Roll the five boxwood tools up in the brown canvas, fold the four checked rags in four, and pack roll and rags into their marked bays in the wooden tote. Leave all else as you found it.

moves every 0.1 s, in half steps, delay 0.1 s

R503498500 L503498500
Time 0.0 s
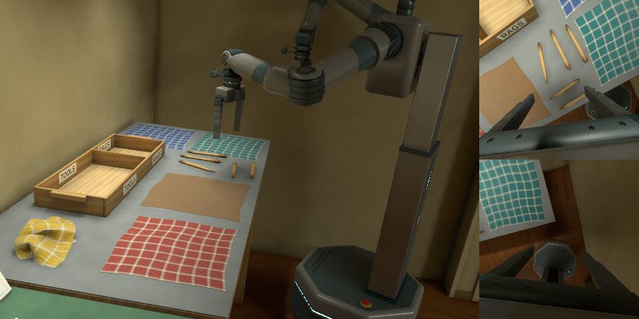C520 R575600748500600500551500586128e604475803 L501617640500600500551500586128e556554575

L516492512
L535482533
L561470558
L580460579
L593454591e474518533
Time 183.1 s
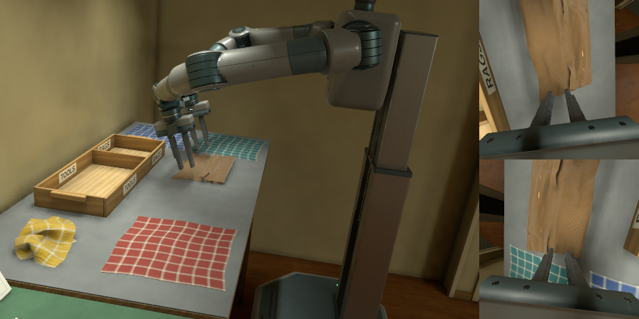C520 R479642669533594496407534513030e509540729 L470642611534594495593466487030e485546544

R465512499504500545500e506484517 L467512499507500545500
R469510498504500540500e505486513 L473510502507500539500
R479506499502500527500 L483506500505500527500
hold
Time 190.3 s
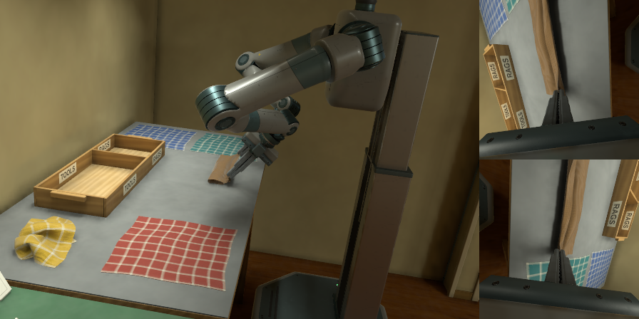C520 R515644666439579508422439511002e519566732 L507644606439579509578561489002e495569539

hold
R503498500500500500507 L501498499500500500507
R504498498 L504496498
R507496498500500500511 L507496498500500500516
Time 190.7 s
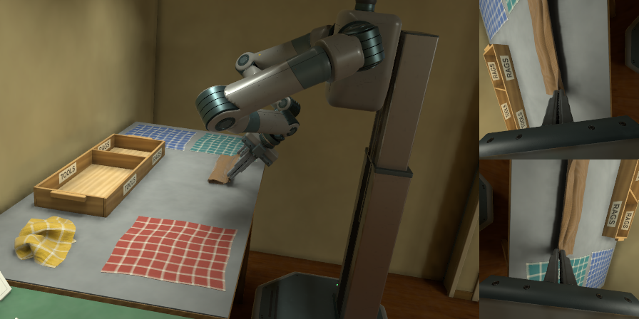C520 R515644666439579508422438511009e520567732 L507644606439579509578561489004e495570539

R510494498 L510494498
R513494498500500500508 L511494500500500500508
R513494498 L513492498
R511494500
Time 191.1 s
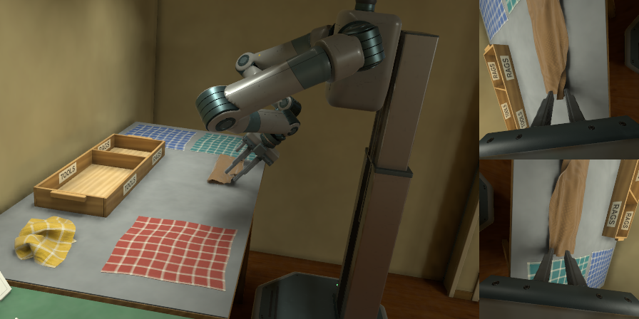C520 R516644666439579508422439511028e520567732 L508644606439579509578561489028e495570539

L508494500
R506496500 L506496500
hold
hold
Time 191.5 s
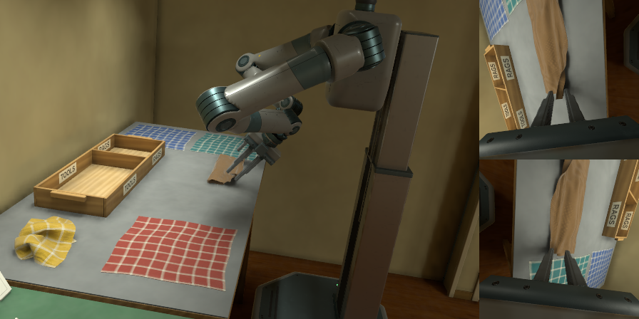C520 R517643666439579508422439511028e520567732 L509643606439579509578561489028e495570539

hold
R496486499498500490506 L496486502498500490505
R489474500498500479514 L489474503495500479513
R477462501496500466500 L478462506495500465500
R470458502495500456512 L472460509493500455513
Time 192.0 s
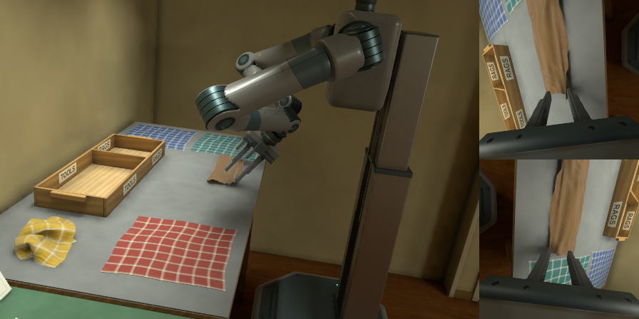C520 R517643666441580508421440511042e519565733 L509642606441580508579560489041e494568538

R465466502493500449500 L469468512493500449500e471388461
R463476501492500448513 L466478515494500448513e477394467
R462488500490502446500 L465488516494500448500e482410475
R459498500490502446513 L462496519494498448513
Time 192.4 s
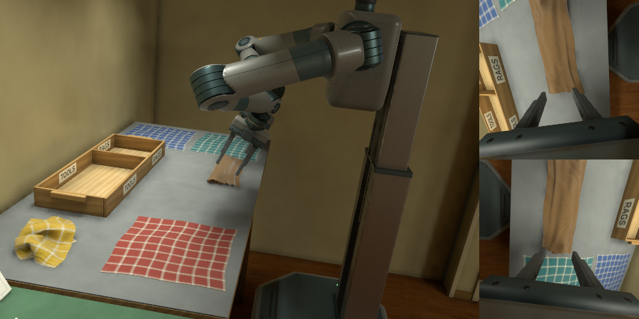C520 R512637666463593506408462512067e517548740 L503637607463593504592537487067e490553533

R459504500490502446500 L464504521494498445500
R462512500490500449500 L465512519494498448500
R470524499492500462500 L474526516498500462500
R482540499495500476503e493506487 L483540512499500477500
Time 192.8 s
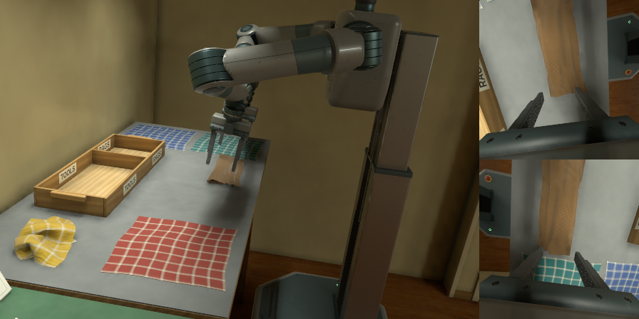C520 R506638667490599502401490513080e517538743 L498638610490599500599510486080e488543532

R493552499 L494552506
R499558499 L501558501500500497503
R504556498 L506556500
R503550500 L506550500
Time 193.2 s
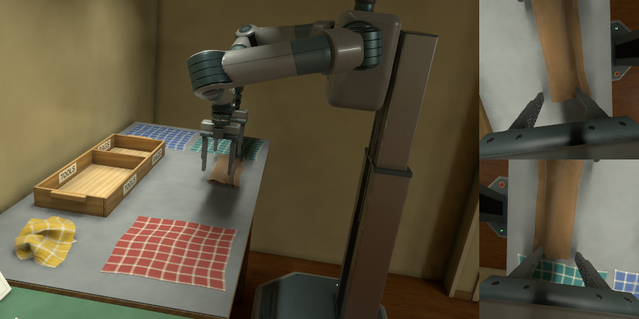C520 R503644667500600500401500513083e516539741 L495644612500600500599500486080e488546533

R503534500 L504534498
hold
L503506500
hold
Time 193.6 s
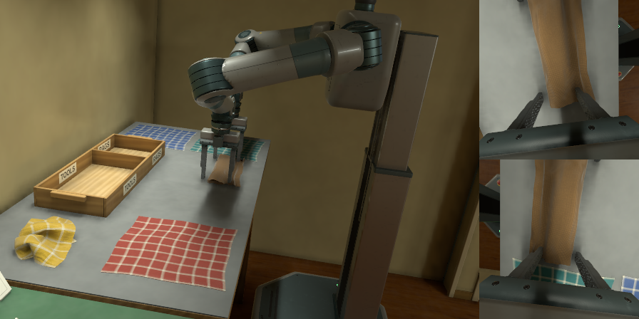C520 R503651667501600500401501513083e516544740 L496651612500600500599500486083e489551534

hold
hold
hold
R503498500500500500495 L501498499500500500492
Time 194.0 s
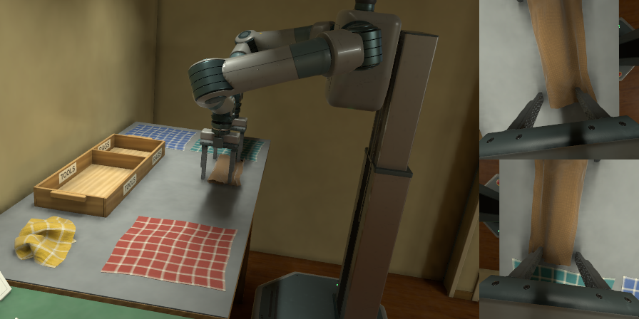C520 R503651667500600500401500513083e516544740 L496652612500600500599500486083e489551534

R501498499
L503498500
hold
R501498499500500500493 L501500501500500500494
hold
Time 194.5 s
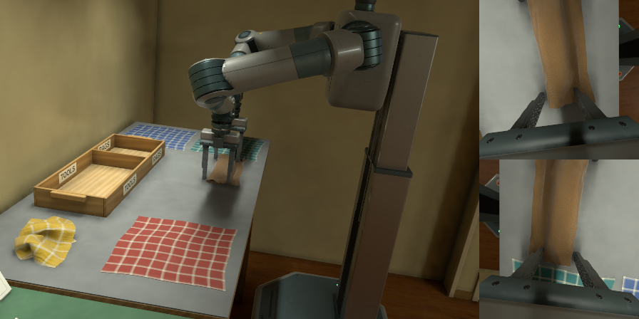C520 R503651667500600500401500513078e516544740 L496651612500600500599500486075e489551534

hold
L501498501
R501498499500500503492 L501498501500500500493
hold
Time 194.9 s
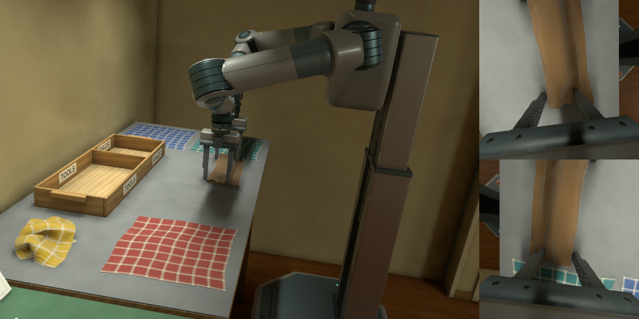C520 R503651666500600500401500513063e516544740 L496652612500600500599500486061e489551534

R503500497
R504500498500500500500
hold
hold
R501498499
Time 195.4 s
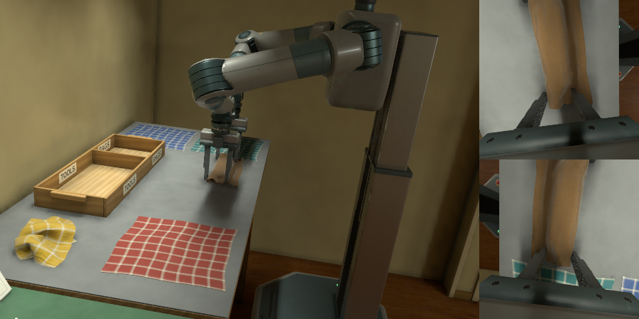C520 R503652666500600500401500513063e516544740 L496652612500600500599500486062e489551534

hold
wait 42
R503498500500500500493 L503498500501500501492
hold
hold
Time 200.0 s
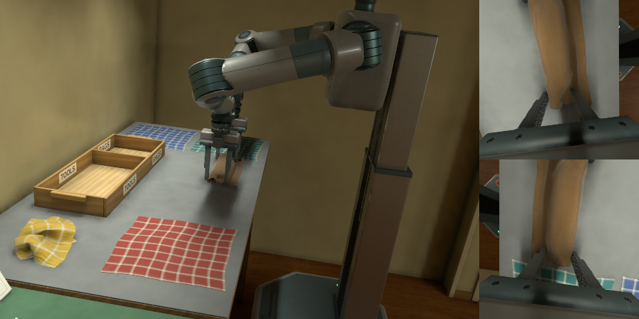C520 R503651666500600500401500513059e516544740 L496652612500600500599500486054e489551534

R501498499 L501498501500500500500
hold
R501498499500500500493 L501500501500500500493
hold
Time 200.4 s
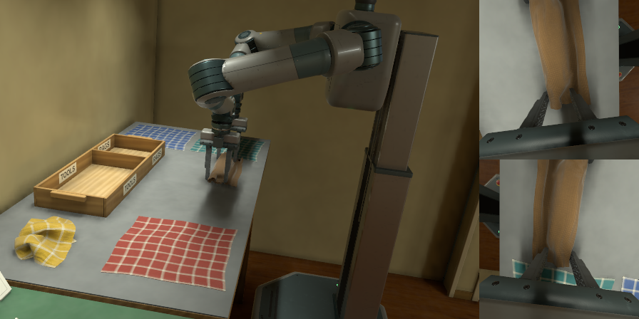C520 R503651666500600500401500513049e516544740 L496651612500600500599500486046e489551534

hold
R501500499
R501500499500500500493 L503498500500500500493
hold
R501498499 L501498501
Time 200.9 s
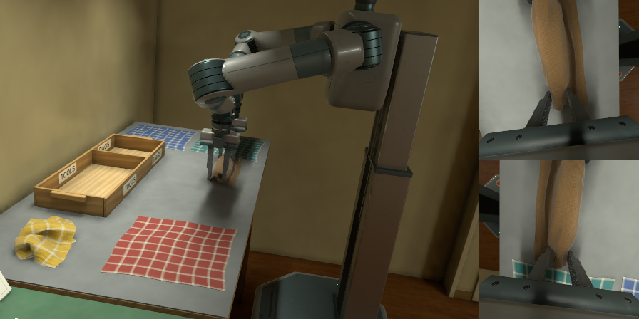C520 R503651666500600500401500513042e516544740 L496652612500600500599500486039e489551534

hold
R501498499500500500492 L501498501500500500494
hold
hold
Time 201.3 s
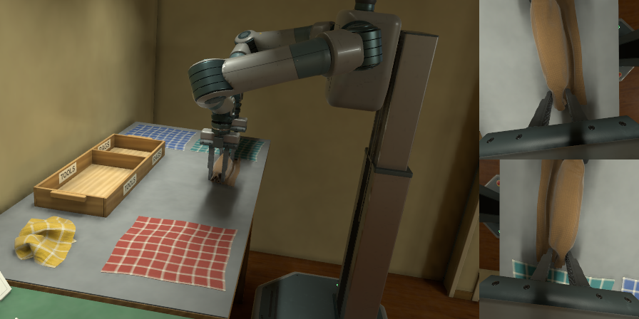C520 R503651666500600500401500513034e516544740 L496652612500600500599500486034e489551535

hold
R501498499501500501494 L503498500500500500493
hold
L501500501
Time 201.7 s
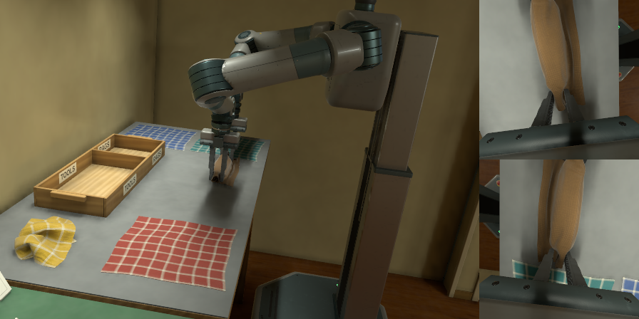C520 R503651666500600500401500513028e516544740 L496651613500600500599500486027e489551535

hold
hold
hold
R501500499500500500492 L503498500500500500493
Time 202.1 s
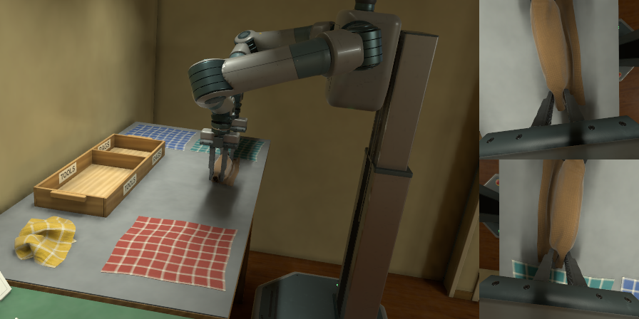C520 R503651666500600500401500513028e516544739 L496652613500600500599500486027e489551535

hold
hold
R501498499
R501498499500500500493 L501498501499500501493
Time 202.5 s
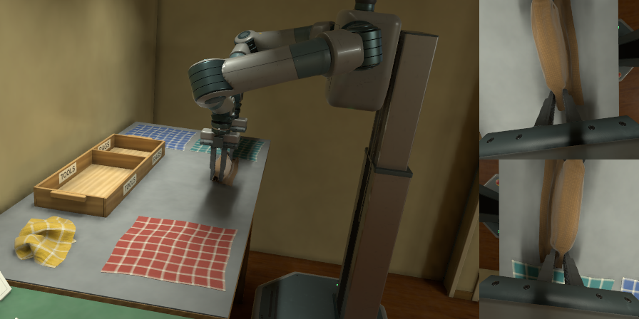C520 R503651666500600500401500513020e516544739 L496652613501600500599500486020e489551535

hold
hold
hold
hold
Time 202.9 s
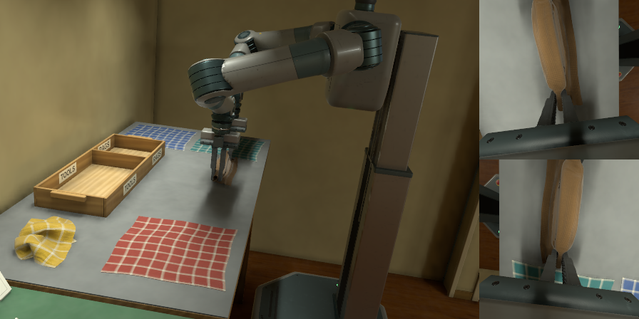C520 R503651665500600500401500513013e516544739 L496651613500600499599500486013e489551535

R503500497500500500495 L503500500501500501494
hold
hold
hold
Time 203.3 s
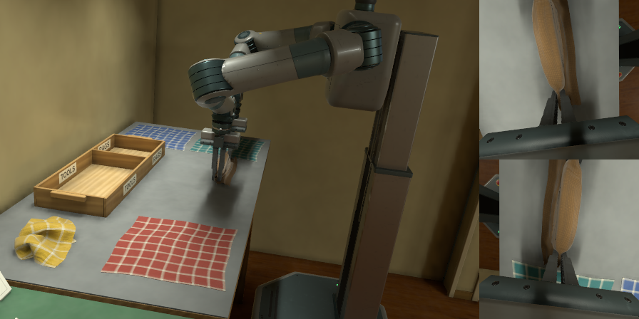C520 R503651665500600500401500513009e516544739 L496651613500600500599500486008e489551535

hold
L501500501
hold
hold
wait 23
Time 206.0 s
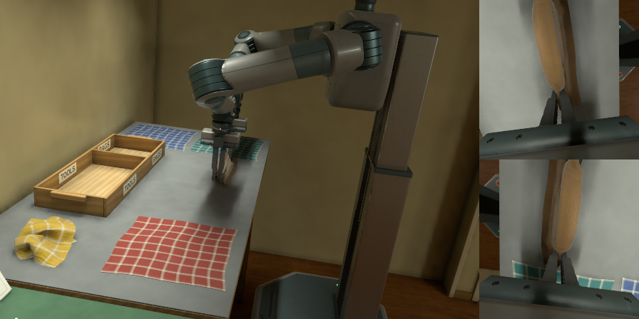C520 R503651665500600500401500513009e516545739 L496652613499600500599500486008e489551535

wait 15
R501500499
hold
hold
hold
hold
hold
hold
hold
hold
hold
hold
hold
hold
hold
hold
R501494499 L501492501
R501486499 L501486501
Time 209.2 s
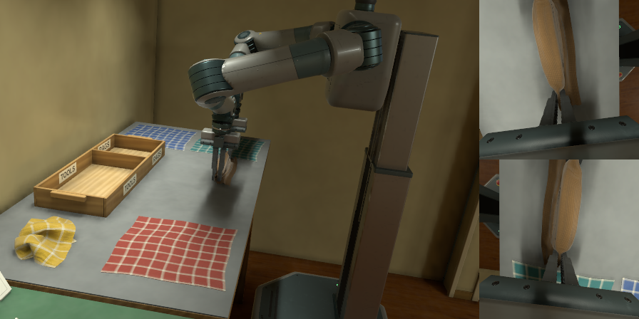C520 R503651665500600500401500513009e516545739 L496652613499600500599500486008e489551535

R501478499 L501478501
R501472499 L503474500
R501470499 L503470500
R501470499 L503470500
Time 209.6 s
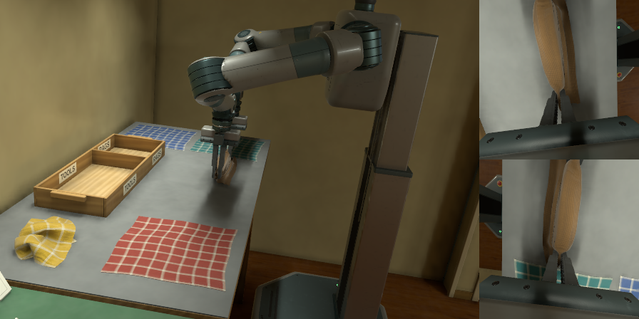C520 R503649665500600500401500513008e515543739 L496649613499600500599501486008e488550535

R501472499 L503472500e494478500
R503476500 L501476499
R503482500 L503482500
L503490500
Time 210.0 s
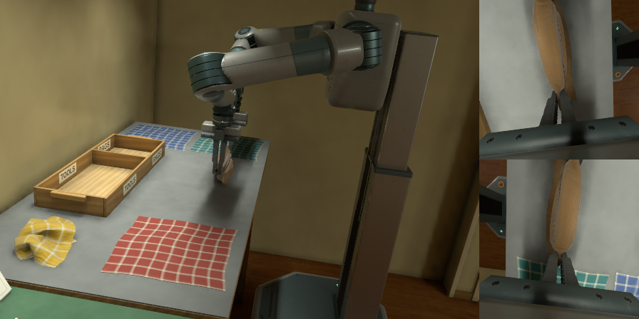C520 R503645665500600500401500513008e515541740 L496645613499600500599501486008e488547535

hold
hold
hold
R497490500 L497490500
R494482500 L493482502
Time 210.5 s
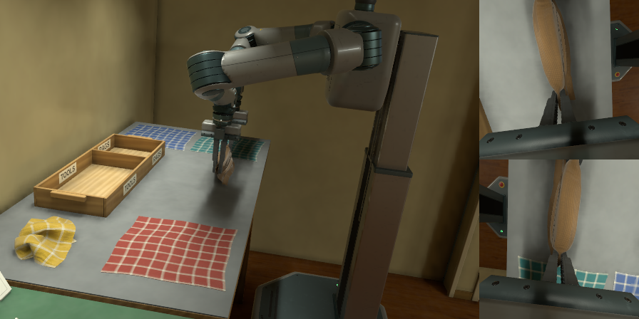C520 R503644665500600500401500513008e515540740 L496644613500600500599500486008e487546535

R490474502e497476503 L489472503
R489468500 L486468503
R487464502 L484464502
R486464500 L484464502
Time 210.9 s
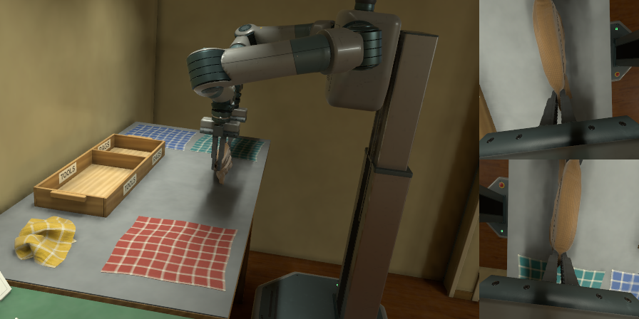C520 R502641665500600500401500513008e515537741 L494641613499600500599501486008e487544534

R486464500 L486464503
R489470500 L489468503
R493478502 L493478502
R497486500
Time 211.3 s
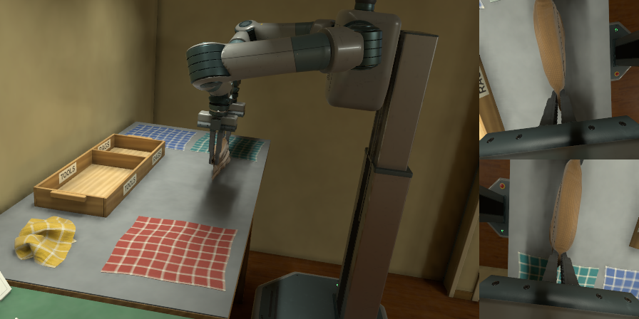C520 R499636665500600500401500513008e515534741 L492636614499600500599501486008e487540534

L500494500
hold
hold
hold
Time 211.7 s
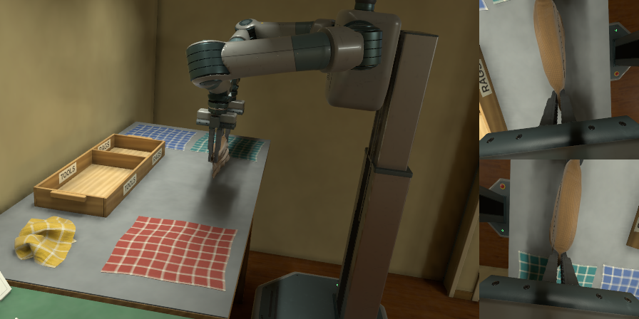C520 R499635666500600500401500513008e515533741 L491635614499600500599500486008e486540534

hold
hold
hold
hold
hold
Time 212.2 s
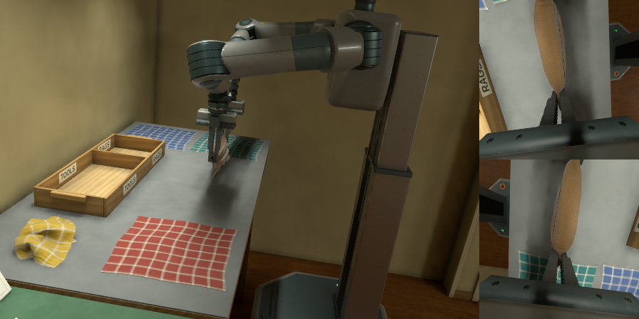C520 R499635666500600500401500513008e515532741 L491635614499600500599500486008e486540534

hold
hold
hold
hold
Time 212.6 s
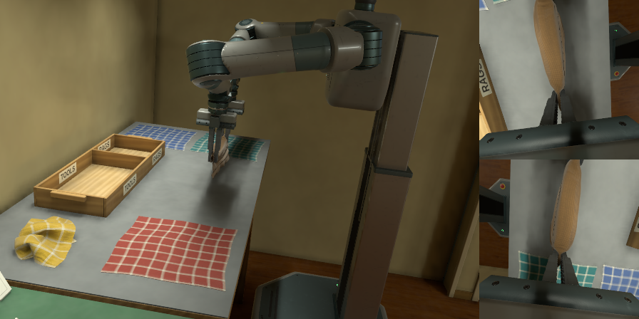C520 R499635666500600500401500513008e515533741 L491635614499600500599500486008e486540534

hold
hold
hold
hold
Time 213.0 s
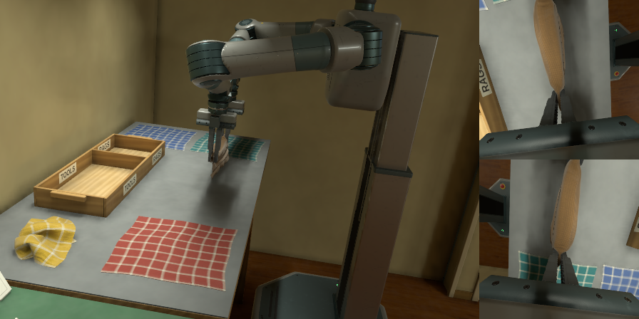C520 R499635666500600500401500513008e515533741 L491635614499600500599500486008e486540534

hold
hold
hold
hold
hold
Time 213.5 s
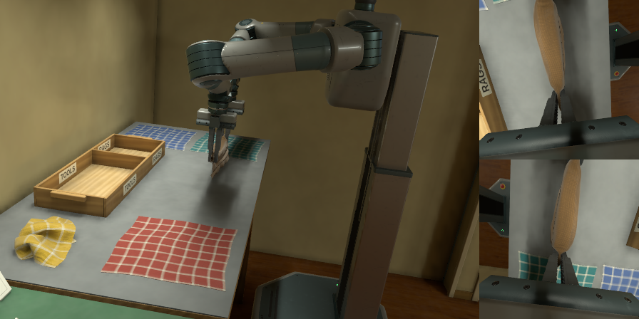C520 R499635666500600500401500513008e515533741 L491635614500600500599500486008e486540534

hold
hold
hold
hold
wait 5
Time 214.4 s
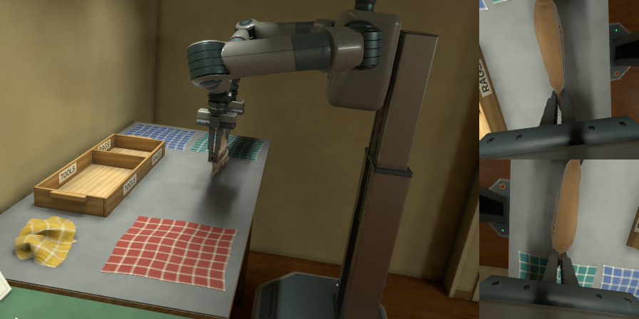C520 R499635666500600500401500513008e515533741 L491635614499600500599500486008e486540534

R490498485 L490498485
R475496468 L475496468
R459496450 L459496450
R449494435 L447496436
R443494429499500501500 L442494431
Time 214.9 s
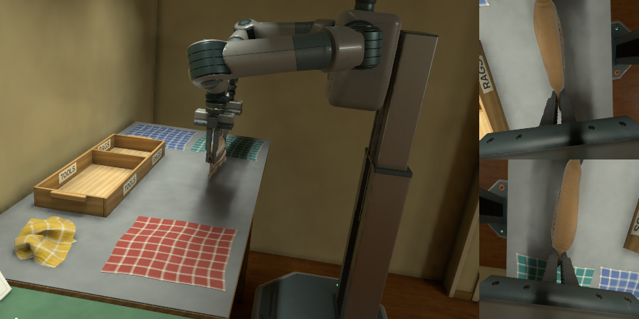C520 R496635663500600500401500513008e513533738 L489635611500600500599500486008e487539531

R440494427e461502425 L439494428
R440494427 L440492427e520478444
R439494425 L440494427
R439492425 L440494427500500500500
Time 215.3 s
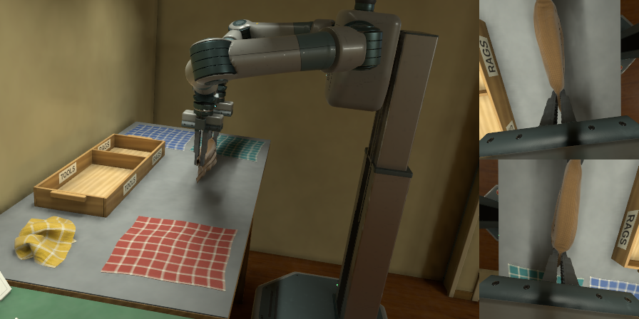C520 R487634652500600500401500513008e507533727 L479634600500600500599500486008e490536521

R440494427 L440494427
R440494427 L439494428
R440494427 L439494428
R440494427 L439494428
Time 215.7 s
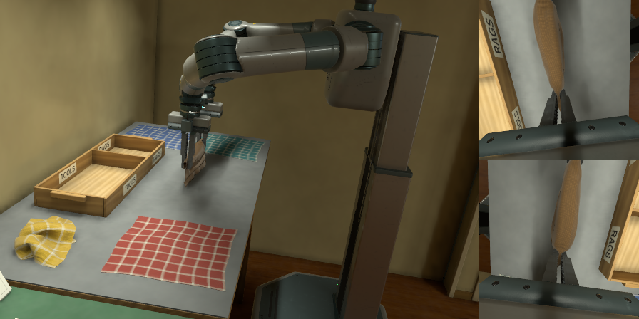C520 R477634641500600500401500513008e502534715 L470634589500600500599500486008e494534514

R439494428 L439494428
R439496428e482510411 L439496428
R439498428 L437498429
R439500428 L439500431e510496484
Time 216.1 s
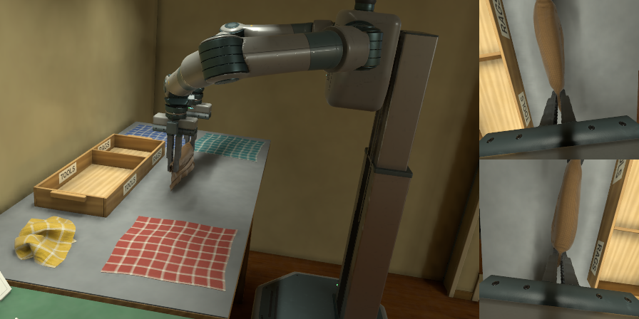C520 R468633630500600500401500513008e499536703 L460633578500600500599500486008e497533508

R437500429 L439500431
R437502429 L439500431
R439502431 L439502431
R442506431 L439506431
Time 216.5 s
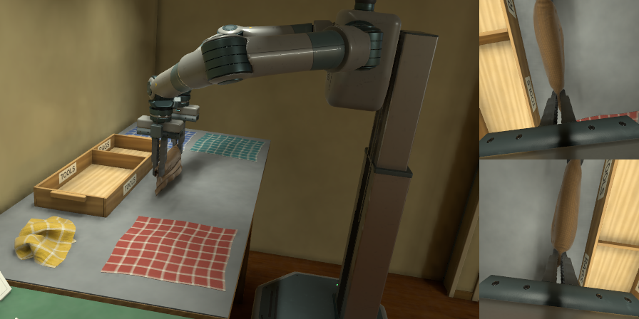C520 R458634619500600500401500513008e498538689 L451634567500600500599500486008e499532505

R446510435 L445510433
R462520450 L462520450
R484530468 L484528468
R505534483 L504534484
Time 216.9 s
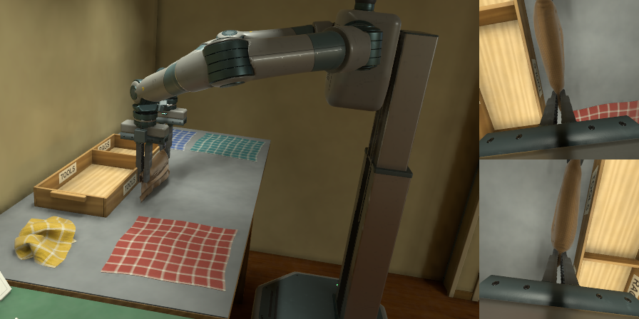C520 R449635609501600500401500513008e498542674 L442635557500600500599500486008e500534504

R520534494 L520534494
R531532496 L531532496e504512496
R537528496e501514501 L537528496
R541524495 L541524495
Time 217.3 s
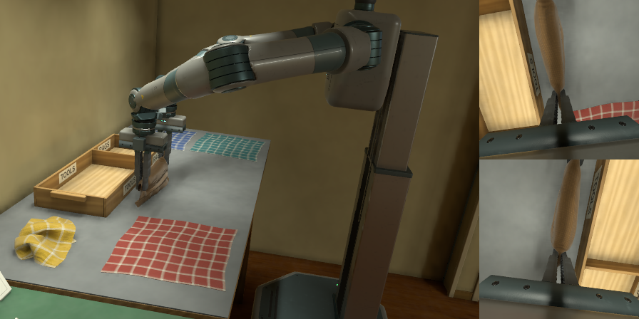C520 R450641606500600500401500513008e499546671 L443641555500600500599500486008e501537503

R542522496 L542522496
R542522496 L545522496
R544522497 L544522497
R541522498 L541522498
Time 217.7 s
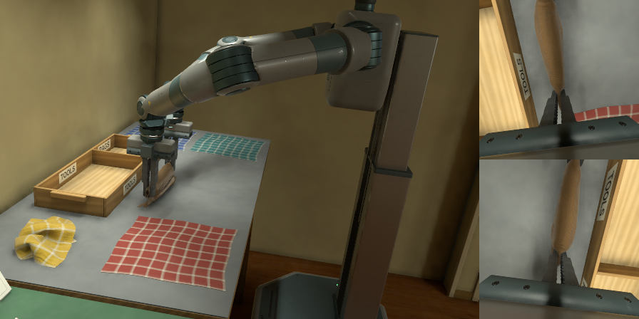C520 R456645605500600500401500513008e499547673 L449645554500600500599500486008e503537500

R537522496 L535522498
R528522496 L527522498
R518520498 L520518500
R511514500 L513514501
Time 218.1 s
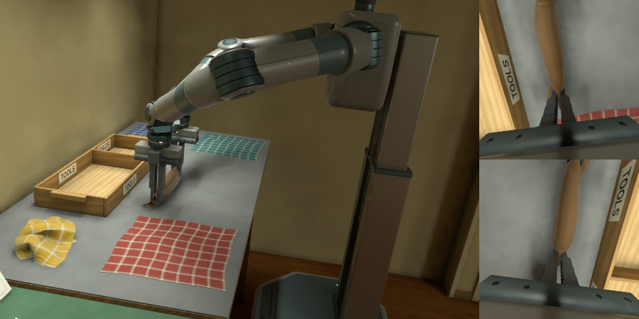C520 R462649605500600500401500513008e500549675 L454649553500600500599500486008e504539498

hold
hold
hold
hold
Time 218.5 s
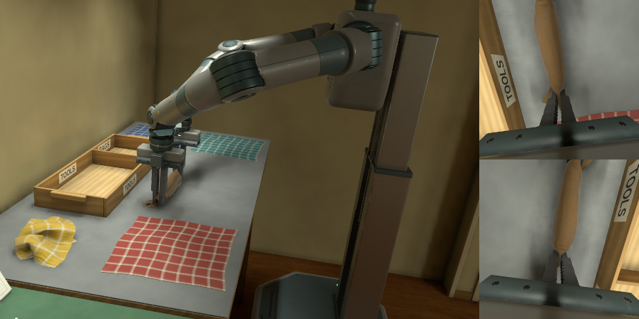C520 R463650605500600500401500513008e500550674 L455651553500600500599500486008e505540498

hold
L501498501
hold
hold
